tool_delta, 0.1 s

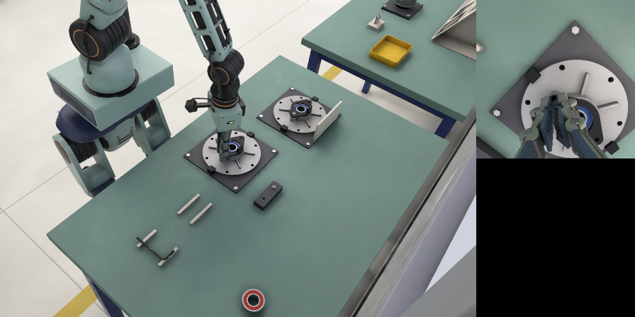R 2 846 736, 0 100 1, -34 -1 94, 8. Camera 1769, 4 77 64, 100 -5 0

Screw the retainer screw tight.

R499500501501500556492
